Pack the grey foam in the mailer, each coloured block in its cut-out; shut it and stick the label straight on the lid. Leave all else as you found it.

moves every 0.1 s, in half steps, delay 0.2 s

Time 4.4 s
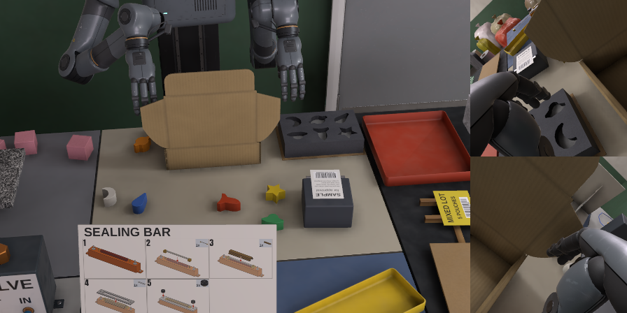C538 R434771661501600500515500401096t517487622i529606624m506607625r482607621e372781722 L528776684501600499486501599096t517513622i529394623m506393625r482393621e515797763

hold
R500496500 L500496500
R500488500e500488500 L500488500e500488500
R500478500e499476503 L500476500e499476503
R500466500e499464503 L500466500e499464503
R501456502e502458499 L500456500e501458497
R501448502e503454494 L500448500e503456492
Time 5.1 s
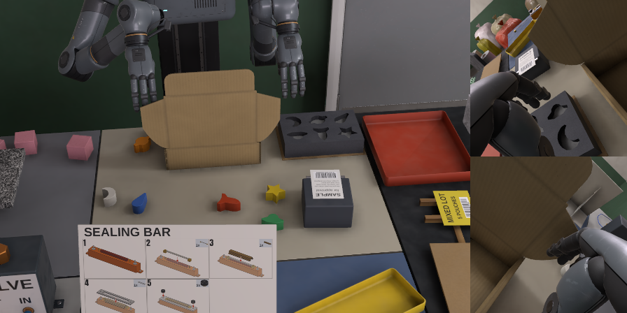C538 R434767661501600500515500401096t517487622i529606624m506607625r482607621e372779722 L528773684500600499486501599096t517513622i529394623m506393625r482393621e515794763

R500448500e502454495 L500448500e503456492
R500452500e501456497 L500454500e500458496
R500456500e502458499 L500456500e499458498
R500456500e500458500 L501458502e500458500
R500460500e499458503 L501460502e500458504
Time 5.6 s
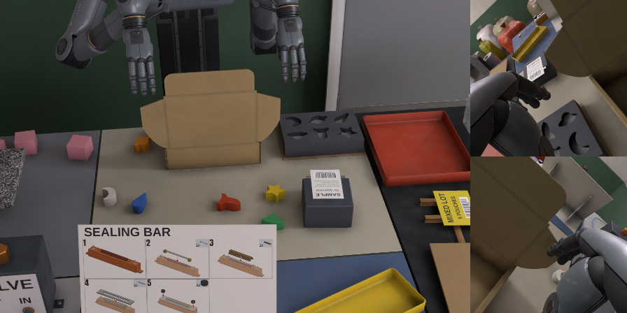C538 R434754661501600500515500401096t517487622i529606624m506607625r482607621e372767721 L528760684500600499486501599096t517513622i529394623m506393625r482393621e516782761

R500460500e499458503 L500460500e500458504
R500458500e498458501 L500458500e500458500
R500456500e500458500 L500458500e500458500
R500458500e500458500 L498458501e500458500
R500460500e499458503 L498460501e499458503
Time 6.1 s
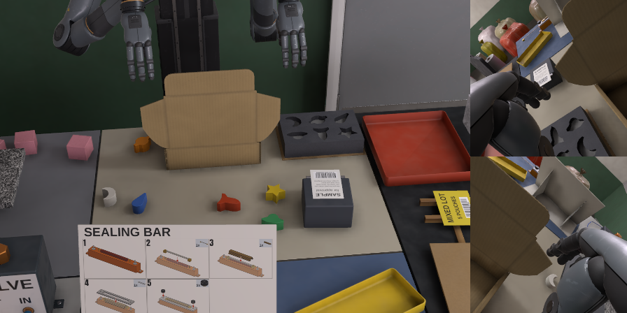C538 R434743661501600500515500401096t517487622i529606624m506607625r482607621e372755721 L528748684501600499486501599096t517513622i529394623m506393625r482393621e516771762

R500460500e498458501 L500458500e500458500
R500460500e500458500 L500458500e500458500
R500456500e500458500 L500456500e500458500
R500456500e500458500 L500458500e500458500
R500462500e497460504 L500464500e498460505
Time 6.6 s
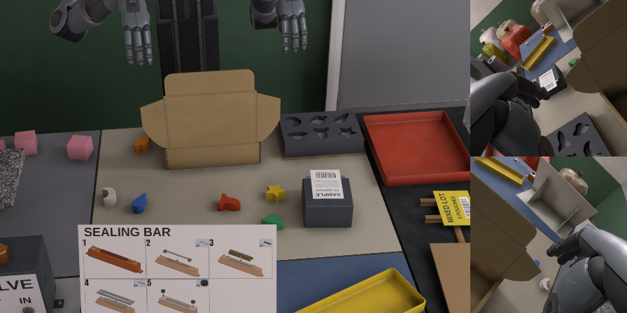C538 R434732661501600500515500401096t517487622i529606624m506607625r482607621e372744721 L528737684500600499486501599096t517513622i529394623m506393625r482393621e516760762

R500474500e494464510 L500474500e497462515
R498486501e496478509 L500484500e498476510
hold
hold
R502498499
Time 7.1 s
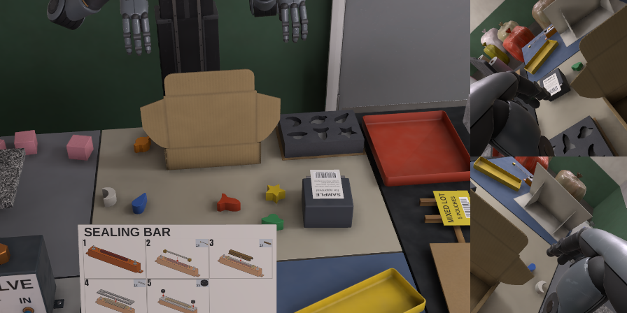C538 R434724661501600500515500401096t517487622i529606623m506607625r482607621e371734722 L528730684500600499486501599096t517513622i529394623m506393625r482393621e515750764

hold
hold
B504500498
B515500491
B529500482
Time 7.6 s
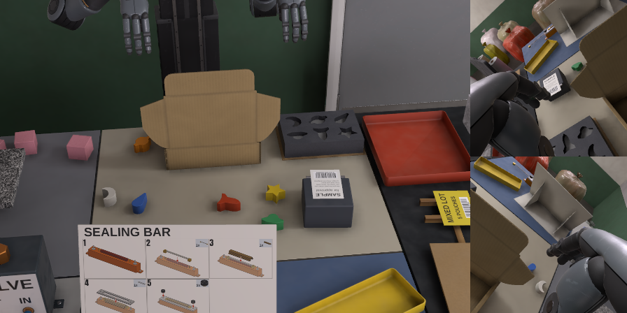C538 R434724661501600500515500401096t517487622i529606623m506607625r482607621e372734722 L528730683500600499486501599096t517513622i529394623m506393625r482393621e515750763

B536499476
B532499479
L499502494 B518500489
hold
hold
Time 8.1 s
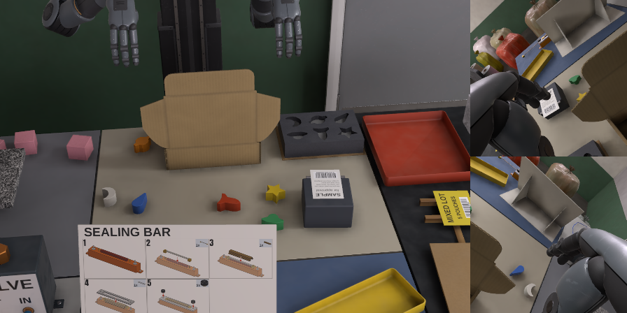C538 R428725646501600501508500400096t517487622i529606623m506607625r482607621e370734714 L523731662500600500492500600096t517513622i529394623m506393625r482393621e516750746

hold
hold
hold
hold
hold
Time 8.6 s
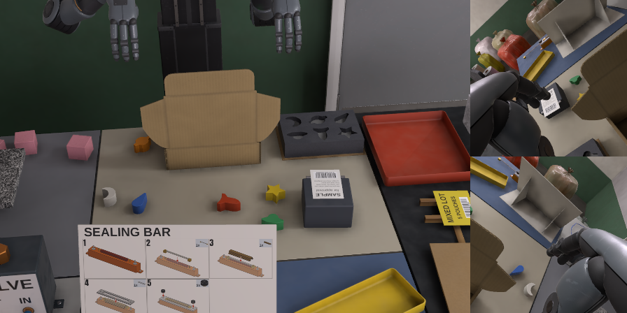C538 R428723650501600499509499400096t517487622i529606623m506607625r482607621e370734713 L524729667500600498492502600096t517513622i529394623m506393625r482393621e516750745

hold
hold
R492506502 L508508507e517502516
R482522487500498500500 L519526501500498500500e532502535
R468542474500494500500 L535548502502494499500e551500562
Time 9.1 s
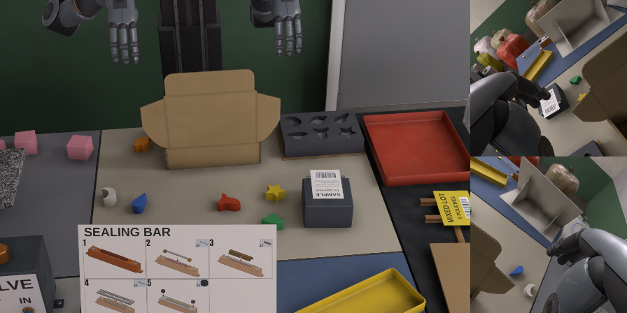C538 R428724648501600499509499400096t517487622i529606623m506607625r482607621e370734712 L524730665500600499492501600096t517513622i529394623m506393625r482393621e516750745

R455556470500490500500 L548564509500492500500e563492585
R444564471500490500500 L559574517499490503500e538490589
R438570467500490500500 L565580520498490501500
R439570466498490501500 L566584517500490500500
R447564467498492501500 L563584512500490500500
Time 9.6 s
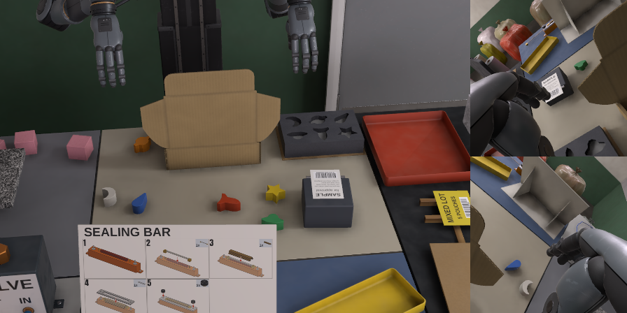C538 R417738641500600500515500401096t517487622i529606623m506607625r482607621e363735723 L536745667500600499485501599096t517513622i529394623m506393625r482393621e527749761

R461546473500494500500 L562580510500490500500e502490546
R475528484500496500500 L556572511500490500500e509490538
R490512494 L542552512
L527532508499496498500
L511514503
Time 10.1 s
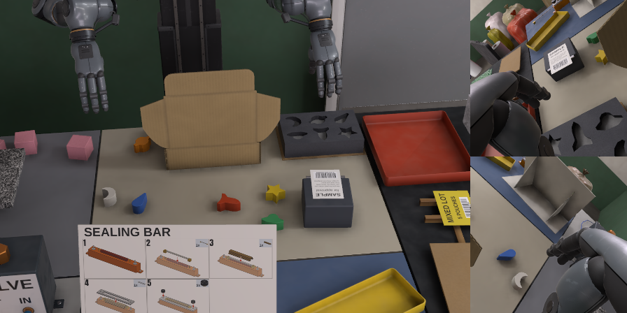C538 R406751634500600500522500402096t517487622i529606623m506607625r482607621e358735731 L552766670499600500477500597096t517513622i529394623m506393625r482393621e527747776

L502504499
hold
hold
hold
hold
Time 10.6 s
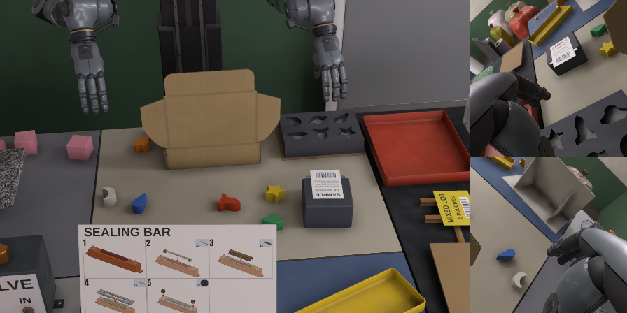C538 R406751634500600500521500402096t517487622i529606623m506607625r482607621e358735731 L554769671500600500476500597096t517513622i529394623m506393625r482393621e527746777

R501498502
hold
hold
hold
Le517494507
Le551480520
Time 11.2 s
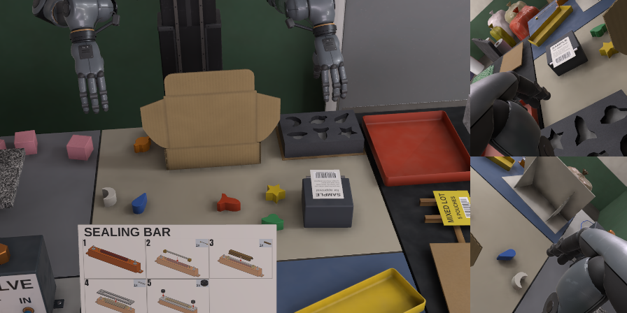C538 R406751635500600500521500402096t517487622i529606623m506607625r482607621e358735731 L554769671500600500476501597096t517513622i529394623m506393625r482393621e527746777

Le576466528
Le582458527
Le582452522
Le579448517
Le575444513
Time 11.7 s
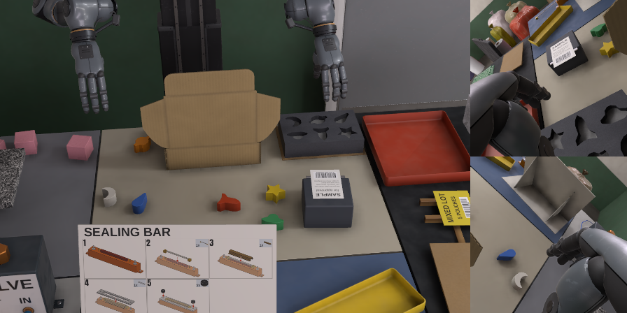C538 R406751635500600500521500402096t517487622i529606623m506607625r482607621e358735731 L554769671501600500476501597096t517513622i529394623m506393625r482393621e541740782

L499500503e572438507
Le570434504
L501500502e566432497
Le561430491
L502500499e556428486
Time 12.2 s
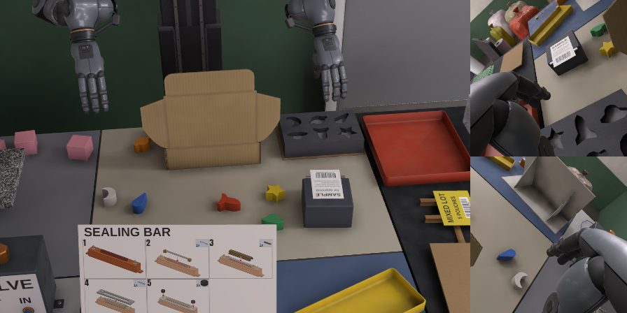C538 R406751635500600500521500402096t517487622i529606623m506607625r482607621e358735731 L554769671501600499476501597096t517513622i529394623m506393625r482393621e561725785

Le552426482
Le547424478
L501500502e539428475
Le526448480
hold
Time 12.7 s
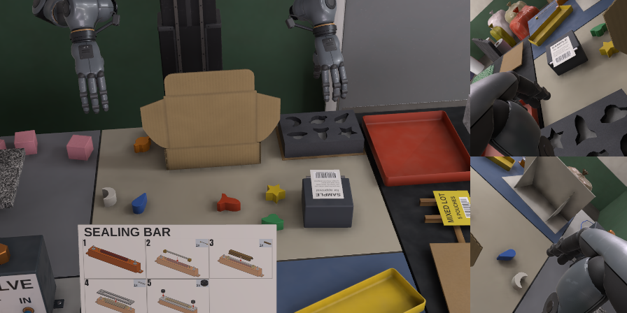C538 R406751635500600500521500402096t517487622i529606623m506607625r482607621e358735731 L554769670500600499476501597096t517513622i529394623m506393625r482393621e576705780

hold
hold
Re473476496
R502500499e447450489
Re438434485
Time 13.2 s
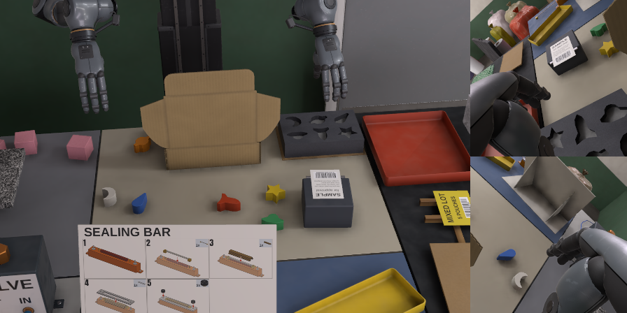C538 R406751635500600500521500402096t517487622i529606623m506607625r482607621e358735731 L554769671500600499476501597096t517513622i529394623m506393625r482393621e579699778

Re441430483
Re447428485
Re455426483
Re459424483
Re466424482
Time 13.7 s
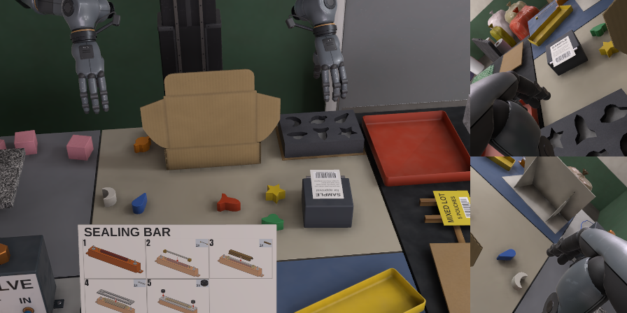C538 R406751635500600500521500402096t517487622i529606623m506607625r482607621e344719728 L554769671500600499476501597096t517513622i529394623m506393625r482393621e579699778

Re471424484
Re481438485
hold
R500500500
hold
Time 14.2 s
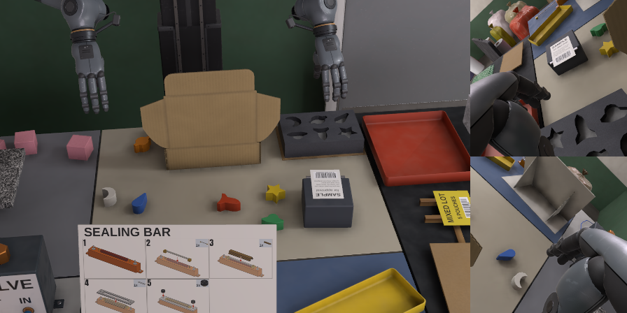C538 R406751635500600500521500402096t517487622i529606623m506607625r482607621e336699723 L554769671500600499476501597096t517513622i529394623m506393625r482393621e579699778

hold
Lm500501500
Lm500515500r501508501
Lm500547486r503537497
Li500501500m500555466r505562472
Lm500542454r504554453
Lm500518465r501527452
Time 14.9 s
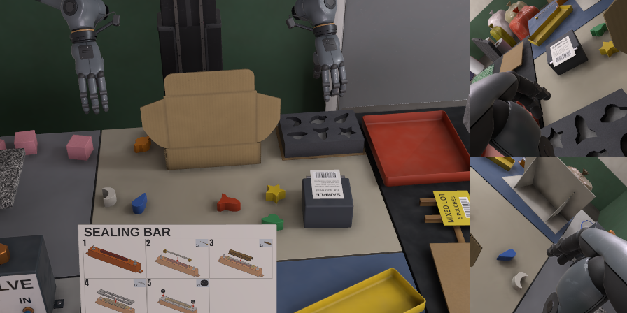C538 R406751635500600500522500402096t517487622i529606623m506607625r482607621e335699723 L554769671500600499476501597086t517513622i529394624m506427618r484419621e579699778

hold
Lr500500490
Lr500500497
L500506500t500495502i499510502
L500516500t500489502i498516502
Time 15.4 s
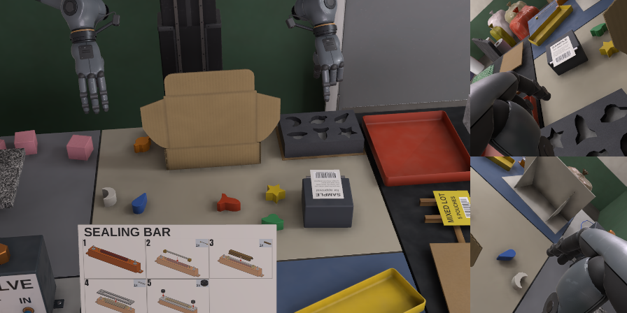C538 R406751635500600500522500402096t517487622i529606623m506607625r482607621e335699723 L554769671500600499476501597071t517513622i529395624m506456575r487460568e579699778

L499534498501498502500i499515501
L501558497t500490500i499511499
L498572496500500500500t500489500i499510500
L498576496t500489500i499512500
L499564498502500499500t500488500i500505500
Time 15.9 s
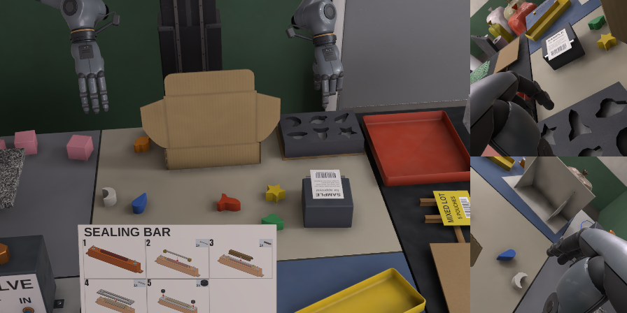C538 R406751635500600500522500402096t517487622i529606623m506607625r482607621e335699723 L554778670500600500475500597048t517500624i527414625m506456575r487460567e577704777

L500546500t500490500i500505500
L500524500t500499500i500504500
Lt501488499i499518497m500500497r500500498
Lt500499500i500501500m500500499r500500499
L498500501t499497500
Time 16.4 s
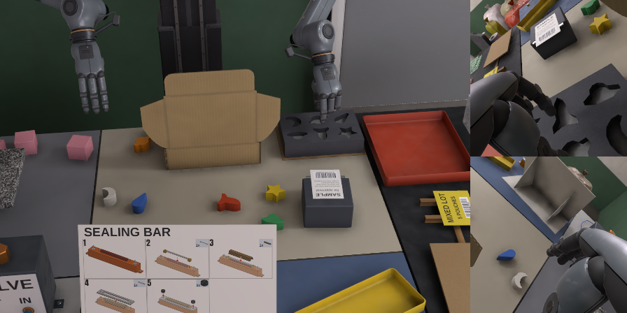C538 R406751635500600500522500402096t517487622i529606623m506607625r482607621e335699723 L554791670500600501475499597030t517487624i526425625m506456575r487460567e573714776

Lt499501500m500500501r500500501
L500500500m500500501
hold
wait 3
L499512498
L498524496
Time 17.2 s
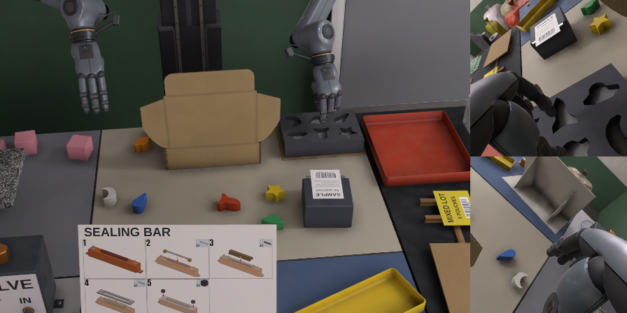C538 R406751635500600500522500402096t517487622i529606623m506607625r482607621e335699723 L554791670500600501475499597025t517482624i526425625m506456575r487460567e572714776

L497534495
L499538494e490518489
L499536498500502500500
L500526500
L500514500
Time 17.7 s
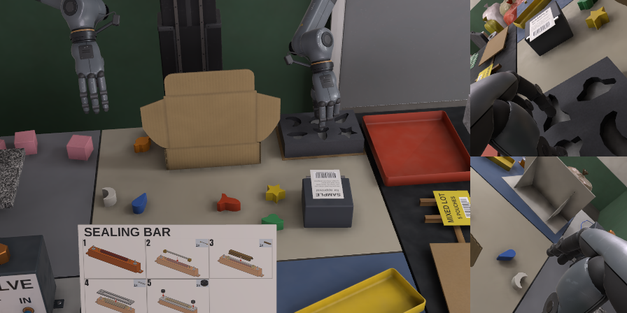C538 R406750635500600500522500402096t517487622i529606623m506607625r482607621e335699723 L554798669500600501475499597025t517482624i526425625m506456575r487460567e570718774

hold
hold
hold
Lt500494500i499506500
Lt500488500i499511500
Lt500488500i499512500
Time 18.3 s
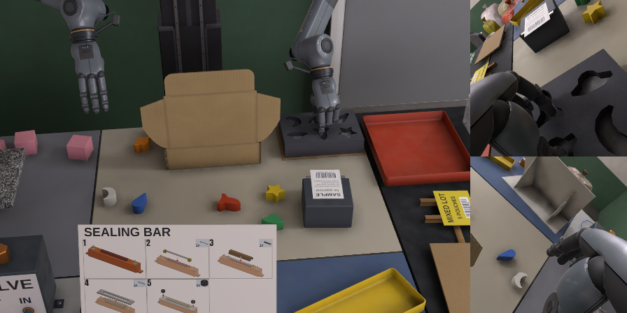C538 R406751635500600500522500402096t517487622i529606623m506607625r482607621e335699723 L554801668500600501476499597025t517482624i526425625m506456575r487460567e569720774

Lt501496499i500504499
Lt501494499i500507498m500500497r500500498
Lt501490497i499510496r500500497
Lm500500497
Li499509498m500500497r500500497
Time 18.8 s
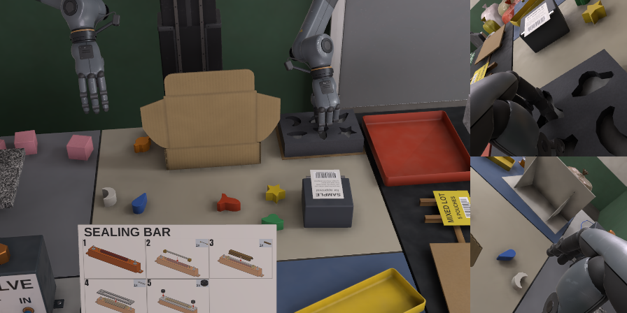C538 R406751635500600500522500402096t517487622i529606623m506607625r482607621e335699723 L554801668500600501476499597010t517472623i525436625m506456573r487460566e569720774

Lm500500497r500500497
Lm500500497r500500497
Lm500500497r500500497
L499494503
L499486503m500500497r500499497
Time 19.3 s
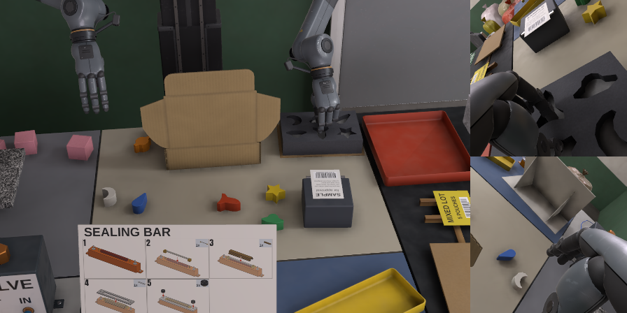C538 R406751635500600500522500402096t517487622i529606623m506607625r482607621e335699723 L554801668500600501476499597008t516471623i525437625m506456569r487460561e569720774

L492472502
L480456506500498500500
L467442511502498499500m500499498r500499499
L458432511503498496500
L453430505503498496500
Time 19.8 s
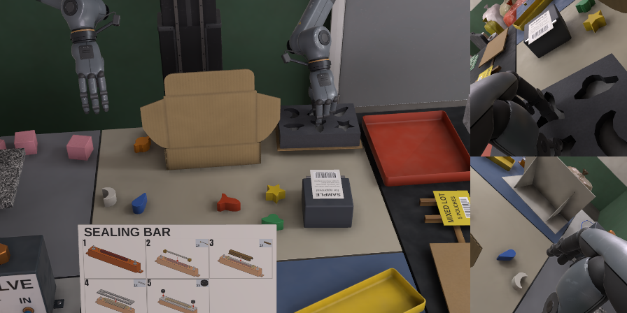C538 R406751635500600500522500402096t517487622i529606623m506607625r482607621e335699723 L551794670500600501475499597007t516470623i525437625m506456565r487459558e570718775

L450432499503498496500t502492498r500499499
L442442492504498495500e505508470
L431454489505498497500
L423468486505498497500
L416480486503498496500t502491498i499510497
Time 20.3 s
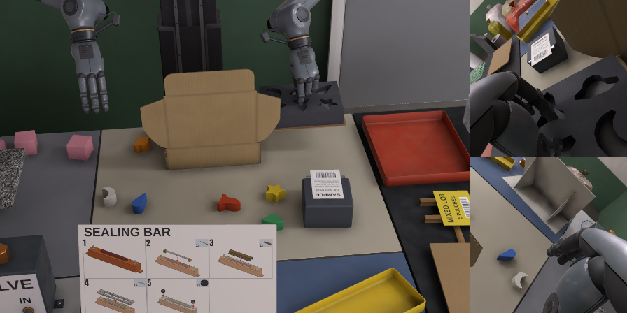C538 R406751635500600500522500402096t517487622i529606623m506607625r482607621e336699723 L537777670504600503473498596008t516470623i525437625m506455564r486457556e572716773

L414488487503498496500
L413492489
L416498490502500499500e459544445
L414502491502500499500e456542442
L414502491504498498500e450540443
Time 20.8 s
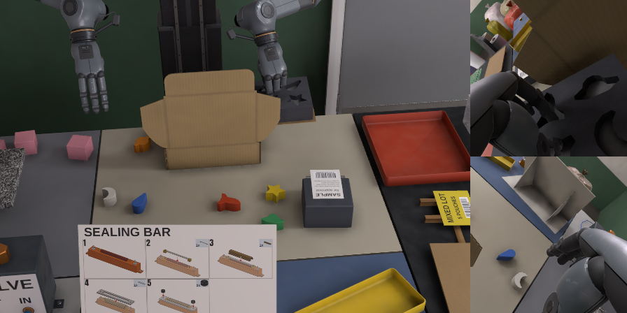C538 R406751635500600500522500402096t517487622i529606623m506607625r482607621e335699723 L514773668506600506471496596007t516470623i525438625m506455564r486457556e564729760

L414502491
L416504490502500499500
L416506490
L417506489502500499500
L426504489
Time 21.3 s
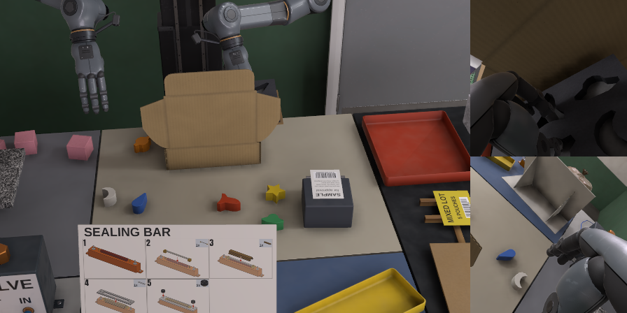C538 R406751635500600500522500402096t517487622i529606623m506607625r482607621e336699723 L492774665508599508470495595007t516470623i525438625m506455564r486457556e550739745

L443504491
L463504495500500500500
L480502497
Le497498490
hold
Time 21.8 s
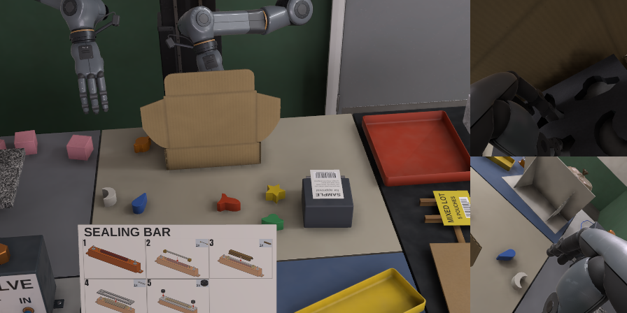C538 R406751635500600500522500402096t517487622i529606623m506607625r482607621e335699723 L476775663509599509470494595007t516470623i525438625m506455564r486457556e536744736

hold
hold
hold
L501506497499498498500
L501514493496498497500
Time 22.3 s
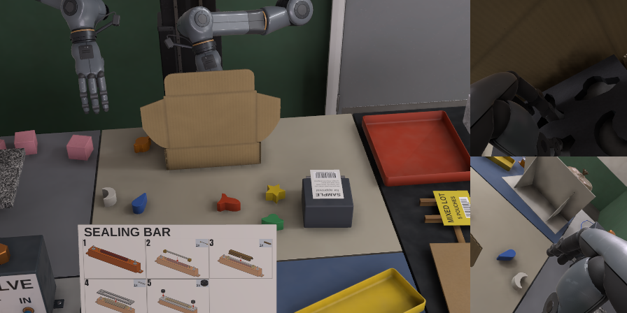C538 R406751635500600500522500402096t517487622i529606623m506607625r482607621e335699723 L476775663508599509470494595007t516470623i525438625m506455564r486457556e536744735

L497520490496498497500t503491498
L496522488496498497500
L493516488496498497500
L493512490497498499500
L494516497497500504500
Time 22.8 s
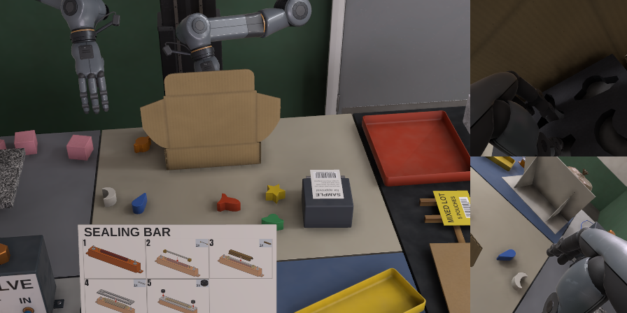C538 R406751635500600500522500402096t517487622i529606623m506607625r482607621e335699723 L475780661511599506468497595007t517470623i525438625m506455564r486457556e535744735

L498522501495500507500
L504526503493500508500
L506528503491500509500
L507534505493500508500
L507540505495500507500
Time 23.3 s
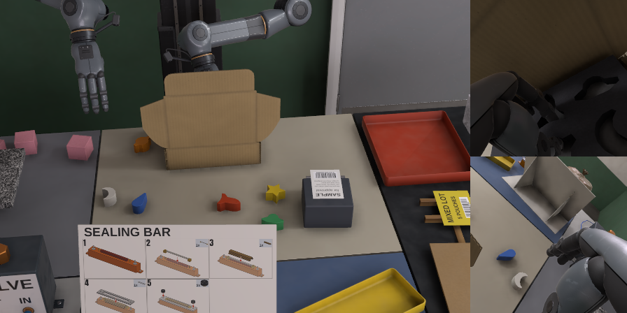C538 R406751635500600500522500402096t517487622i529606623m506607625r482607621e335699723 L475785660506600502468500595007t517470623i525438625m506455564r486457556e536744737

L505544504495500507500e514498513
L502544504
L503540501
L500532500
L500522500
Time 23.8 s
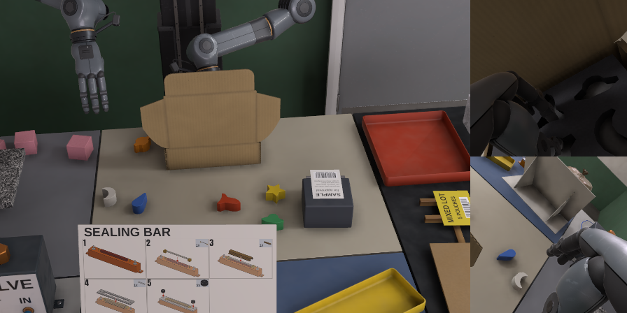C538 R406751635500600500522500402096t517487622i529606623m506607625r482607621e335699723 L476796660501600498468502595007t517470623i525438625m506455564r486457556e539744741

L500516500
L500508500
hold
hold
Lt501496499i500504498
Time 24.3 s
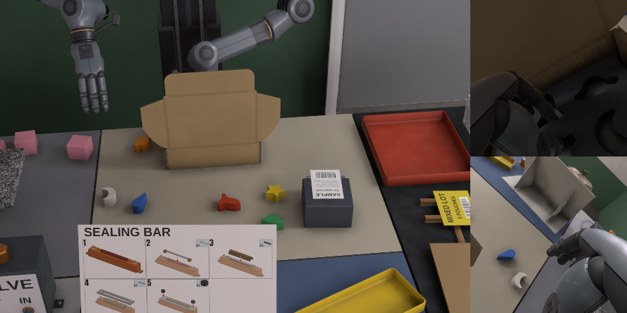C538 R406751635500600500522500402096t517487622i529606623m506607625r482607621e335699723 L476801660501600498468502595007t517470623i525438625m506455564r486457556e538745742

Lt500501500i500501500
Li500499500
Lt500502500i500498500
Lt500502500i500498500
Lt500503500i500497500
Lt501508500i501491500m500501504r500501504
Lm500501507r500501505
Lm500501507r500501505
Lt500503500m500500506r500501505
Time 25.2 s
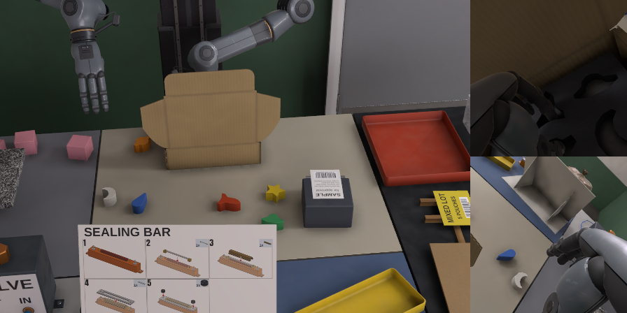C538 R406751635500600500522500402096t517487622i529606623m506607625r482607621e335699723 L476801660501600498468502595017t517477623i526430625m506456566r487458558e538745742

Lm500500504r500501505
Lm500500503r500501504
hold
Lr500500501
L500494500
L500488500
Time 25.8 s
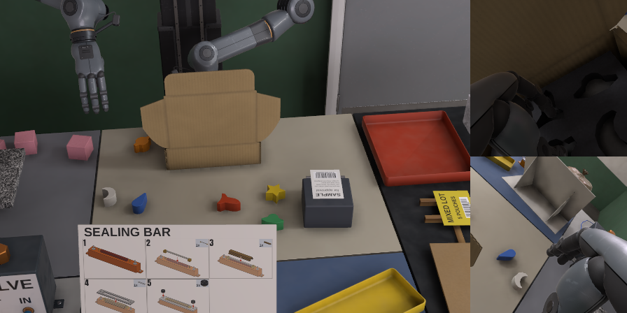C538 R406751635500600500522500402096t517487622i529606623m506607625r482607621e335699723 L476801660501600498468502595023t517481623i526427625m506457574r487460566e538745742

L500474500
L500454500
L500446500
L501456502e507494492
L500472500
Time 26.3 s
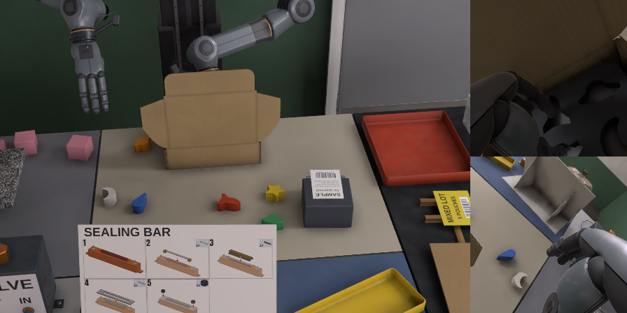C538 R406751635500600500522500402096t517487622i529606623m506607625r482607621e335699723 L475795660500600498468502595023t517481623i526427625m506457574r487460566e539745742

hold
L500498500
hold
hold
hold
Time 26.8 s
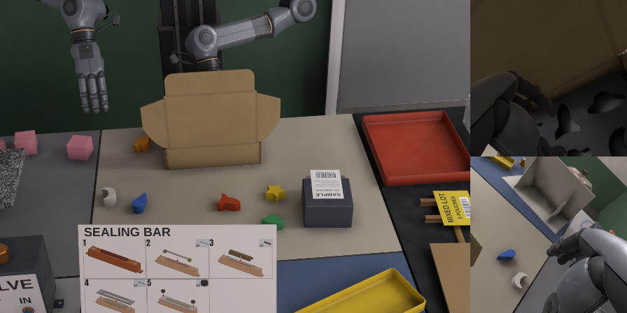C538 R406751635500600500522500402096t517487622i529606623m506607625r482607621e335699723 L476789660501600498468502595023t517481623i526427625m506457574r487460566e539744741

Rr501492501
Rr503463497
Rr505438472
Rr504447451
Rr501473456
Rr500494476
hold
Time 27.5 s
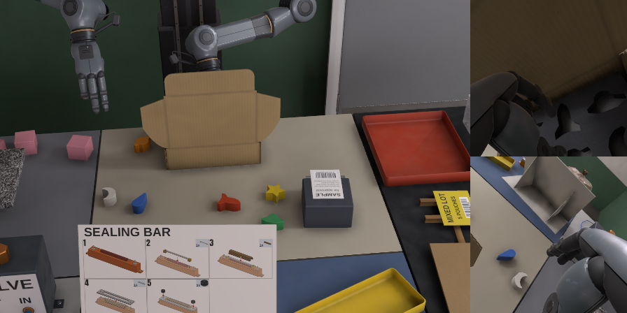C538 R406751635500600500522500402096t517487622i529606623m506607625r487545595e335699723 L476789660501600498468502595023t517481623i526427625m506457574r487460566e539744741

Rr500500494
L505496502
L515490503500502500500
L534482505500504500500
L558474508500506500500
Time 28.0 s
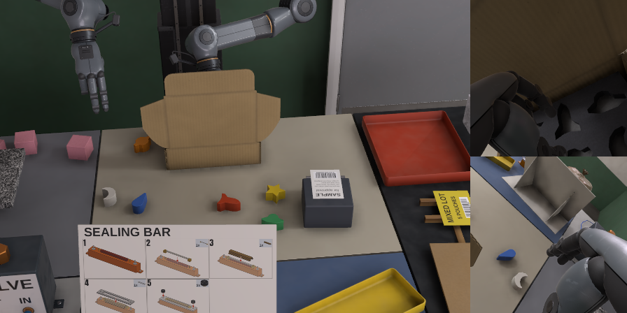C538 R406751635500600500522500402096t517487622i529606623m506607625r487540568e335699723 L476788661501600498468502595023t517481623i526427625m506457574r487460566e540744741

L581474512500508500500
L595482513502508499500e578456540
L601488512503508501500e581446543
L604490509501510502500e578440545
L605492506500510500500e571434544
